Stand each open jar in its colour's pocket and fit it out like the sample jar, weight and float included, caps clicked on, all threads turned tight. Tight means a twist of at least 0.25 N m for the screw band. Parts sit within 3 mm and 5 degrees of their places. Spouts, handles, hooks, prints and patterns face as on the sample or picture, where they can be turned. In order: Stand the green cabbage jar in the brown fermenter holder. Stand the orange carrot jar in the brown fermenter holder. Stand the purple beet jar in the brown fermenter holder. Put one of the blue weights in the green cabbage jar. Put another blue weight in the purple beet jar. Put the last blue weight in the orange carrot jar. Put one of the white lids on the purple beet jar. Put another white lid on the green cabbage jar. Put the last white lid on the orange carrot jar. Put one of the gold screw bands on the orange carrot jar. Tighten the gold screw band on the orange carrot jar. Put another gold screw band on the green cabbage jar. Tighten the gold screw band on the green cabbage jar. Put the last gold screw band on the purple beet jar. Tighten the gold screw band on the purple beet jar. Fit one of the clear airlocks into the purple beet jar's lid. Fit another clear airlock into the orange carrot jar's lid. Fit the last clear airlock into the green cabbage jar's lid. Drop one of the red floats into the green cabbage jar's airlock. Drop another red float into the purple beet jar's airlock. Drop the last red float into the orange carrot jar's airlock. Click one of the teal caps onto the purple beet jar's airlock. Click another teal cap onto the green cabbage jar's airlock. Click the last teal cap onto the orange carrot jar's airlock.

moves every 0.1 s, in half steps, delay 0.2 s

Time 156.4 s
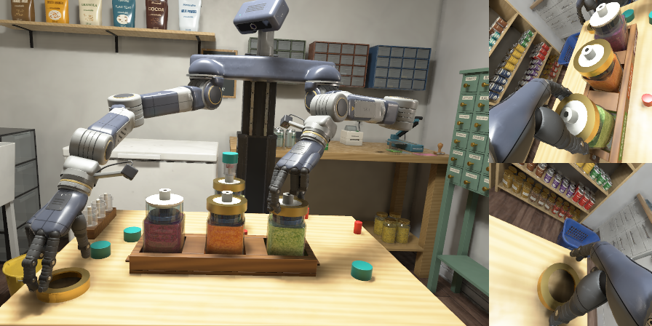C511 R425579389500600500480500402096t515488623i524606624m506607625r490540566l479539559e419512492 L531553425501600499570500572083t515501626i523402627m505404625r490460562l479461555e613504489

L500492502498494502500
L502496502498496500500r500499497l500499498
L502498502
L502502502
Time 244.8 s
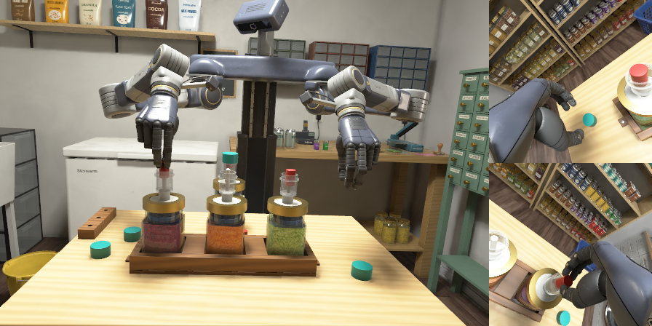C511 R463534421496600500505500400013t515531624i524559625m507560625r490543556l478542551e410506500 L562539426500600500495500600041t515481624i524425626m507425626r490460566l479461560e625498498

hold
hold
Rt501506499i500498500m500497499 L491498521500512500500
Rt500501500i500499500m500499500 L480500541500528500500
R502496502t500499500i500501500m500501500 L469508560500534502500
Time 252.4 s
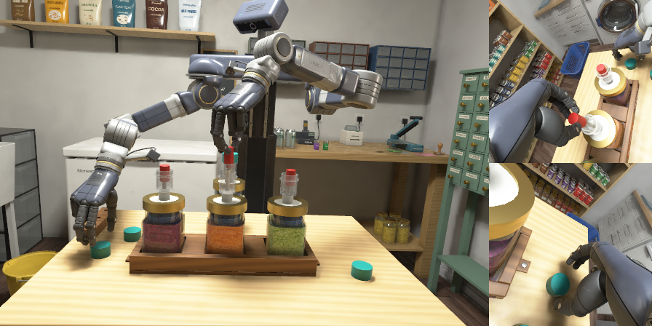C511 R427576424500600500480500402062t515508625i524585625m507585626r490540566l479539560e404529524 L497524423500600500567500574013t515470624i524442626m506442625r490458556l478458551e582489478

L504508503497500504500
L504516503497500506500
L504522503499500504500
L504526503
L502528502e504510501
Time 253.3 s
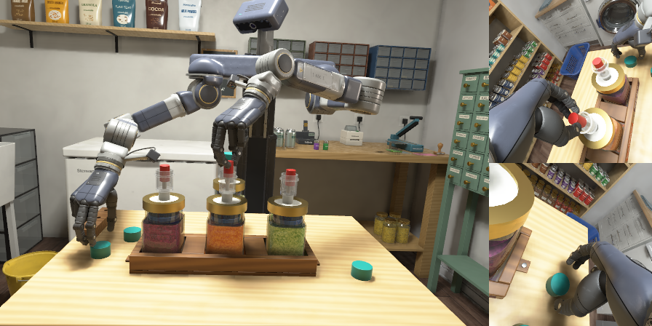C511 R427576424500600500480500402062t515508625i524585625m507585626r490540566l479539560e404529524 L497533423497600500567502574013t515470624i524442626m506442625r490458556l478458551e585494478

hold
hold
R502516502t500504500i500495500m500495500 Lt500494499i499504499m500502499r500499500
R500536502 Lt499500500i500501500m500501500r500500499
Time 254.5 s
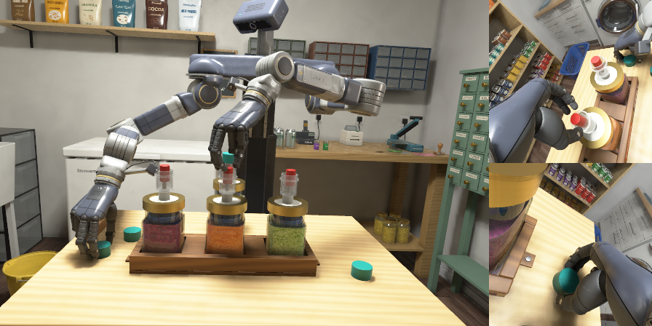C511 R426585424500600500480500402040t515517625i524572625m507572625r490540566l479539560e406533525 L497531422498600500567502575050t515487625i524422626m506422626r490460560l478459554e585493478

Rt500504499i499499499m500498499 L579514443500484500500m501498500r500500502e529506507
Rt500513498i499496499m499496498r500500498l500500498 L585522446500484500500r500500502l501501503
Rt501522495i499493498m499493497r500500497l501500497 L586526454500484500500r500500502
R502498502t502523495i499490498m500490497r500500497 L587530463500484498500r500500502l500500502
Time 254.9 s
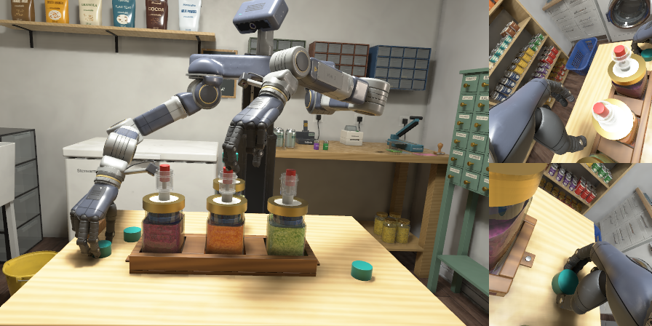C511 R427585424500600500480500402037t515518624i524571625m506570625r490540565l479539559e406534525 L513533411498600500558502581062t515492625i524414626m506415626r490460564l479461558e591495480

Ri499488498m500489497r500500497l501501497 L589534471500486498500l500500501e539516512
Rr500500497 L592538480500486500500e544518515
Rr500500497l500500498 L593542490500484500500e551524522
Rt501522495i498489497r500500497l500500498 L593544500500484498500e551526524
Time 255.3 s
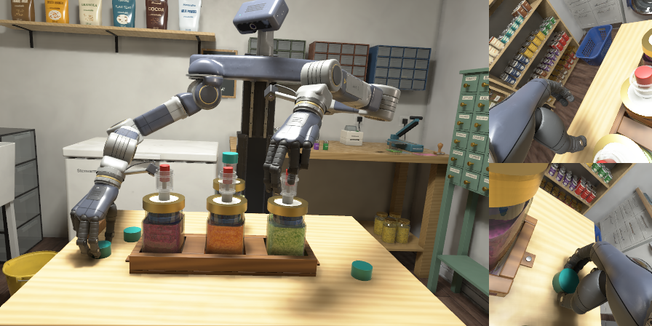C511 R426585424500600500480500402035t515520624i524570625m506570625r490540562l479540556e406534525 L530539404499600500550501587062t515492625i524414626m507415626r490460566l478461560e600499483

L590546510498486498500e554524529
Rm500489496r500501497l500501498 L586548517498486500500e557526535
L583552525500484500500e555528539
L581554528502484500500e551526540
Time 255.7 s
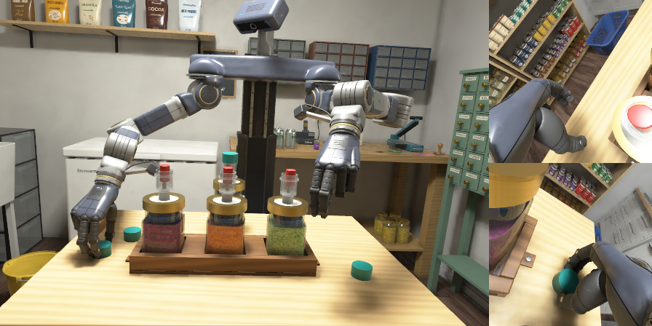C511 R427585424500600500480500402035t515520624i524570625m506570625r490540559l479540553e406534525 L550550404499600499540501592062t515492625i524414626m507415626r490460566l478461560e613504489

Rr499501499l500501499 L574560532500486498500
L566566530500486498500
L551564526500486500500
Rt502522495r500502499 L535560520500488500500
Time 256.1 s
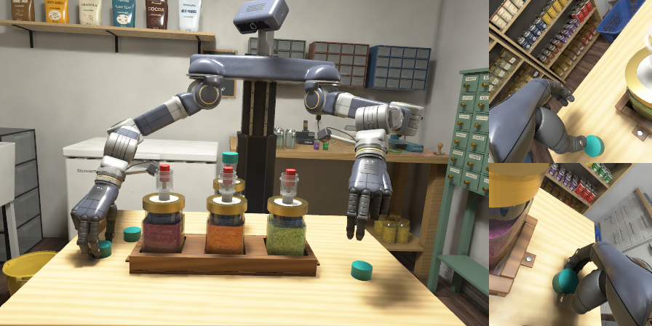C511 R427585424500600500480500402035t515519624i524570625m506569625r490542557l478541552e406534525 L567563410500600499529501596062t515492625i524414626m507415626r490460566l478461560e624511499

L520548513500492498500
L509536507500496498500e498512502
L504518503
L502504502500498500500
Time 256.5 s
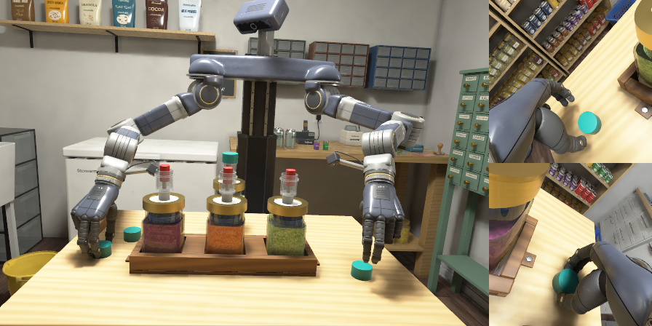C511 R427585424500600500480500402035t515519624i524570625m506569625r490543556l478541551e406534525 L573575413500600500521500598062t515492625i524414626m507415626r490460566l478461560e626517502

hold
hold
R502486502
R502472502
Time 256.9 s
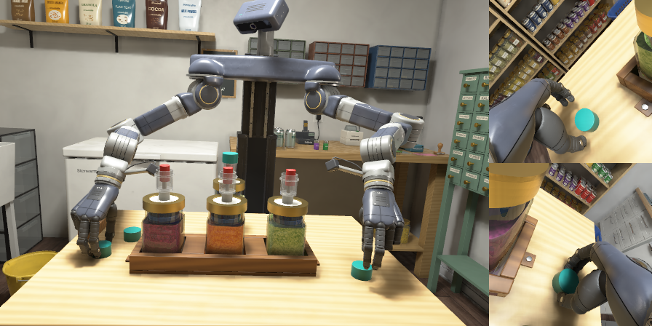C511 R427585424500600500480500402035t515519624i524570625m506569625r490543556l478541551e406534525 L574577413500600500520500598062t515492625i524414626m507415626r490460566l478461560e626517502

R502458502e491476491
R502444502e488468488
R506424501e488464484
R514406500e489458478
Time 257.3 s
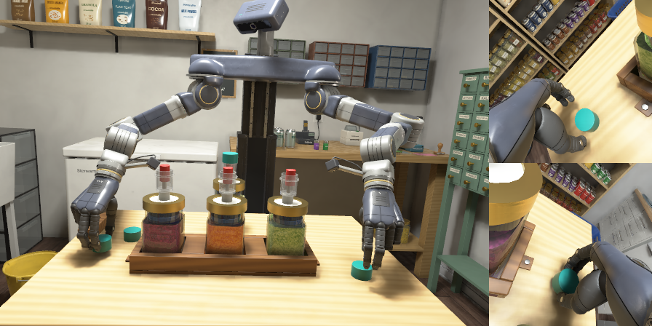C511 R427578424500600500480500402035t515519624i524570625m506569625r490543556l478541551e404529524 L574576413500600500520500598062t515492625i524414626m507415626r490460566l478461560e626516502

R522400499e490452472
R528402500e495450467
R537404498e499450464
R545406497e504448458
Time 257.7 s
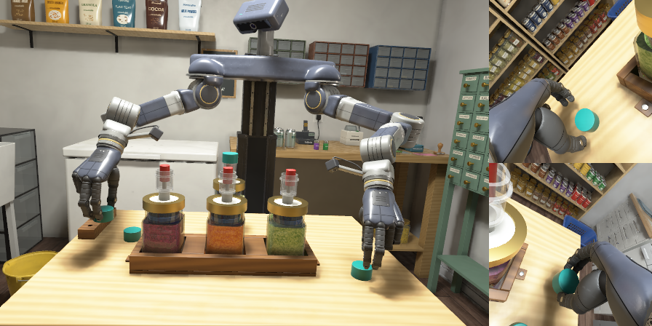C511 R430558424500600500480500402035t515519624i524570625m506569625r490543556l478541551e402519520 L574577413500600500520500598062t515492625i524414626m507415626r490460566l478461560e626517502

R553412498e511450451
R561418497e518454448
R572428495e525454445
R578438494e533456440
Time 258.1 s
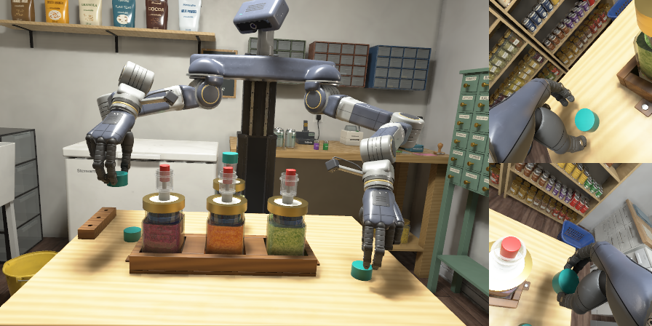C511 R440538423500600500480500402035t515519624i524570625m506569625r490543556l478541551e404509510 L574577413500600500520500598062t515492625i524414626m507415626r490460566l478461560e626517502

R576456495e532466448
R567474496e533478454
R551494498e527490466
R533506499e517500480
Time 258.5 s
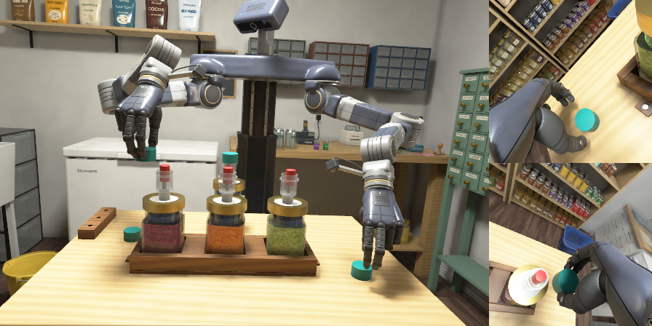C511 R459526421500600500480500402035t515519624i524570625m506569625r490543556l478541551e410501499 L574577413500600500520500598062t515492625i524414626m507415626r490460566l478461560e626517502

R514506500500502498500e510502489
L500498502
R499500504500500500500
hold
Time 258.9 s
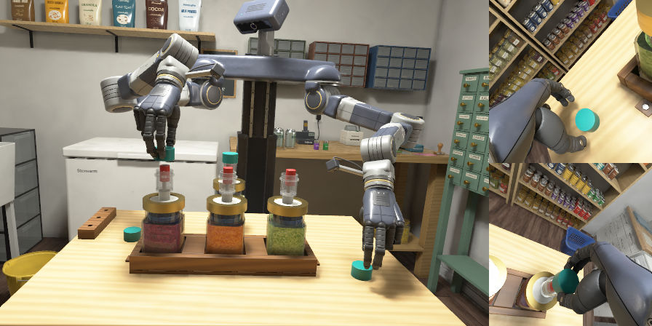C511 R463527420500600500479500402035t515519624i524570625m506569625r490543556l478541551e412501497 L574576413500600500520500598062t515492625i524414626m507415626r490460566l478461560e626517502

R500500502t502527493i498487497m499487496
R500508502t504542484i497479493m499480491r500499501
R501514504t505548479i497476491m499477489
R501520504t505549478i497474491m499475489
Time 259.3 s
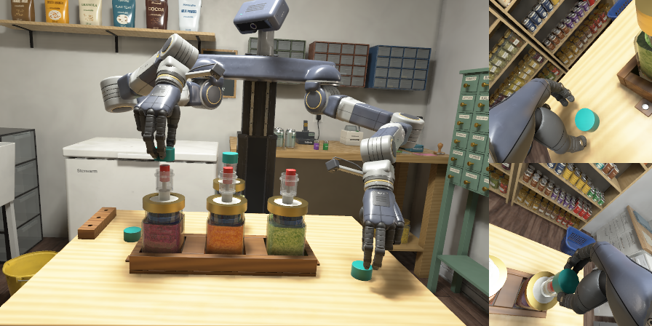C511 R463528420500600500479500402034t515520624i524570625m506569625r490543556l478541551e412501497 L574577413500600500520500598062t515492625i524414626m507415626r490460566l478461560e626517502

R499524504r500501499
R500524502
R502526502
R502528502
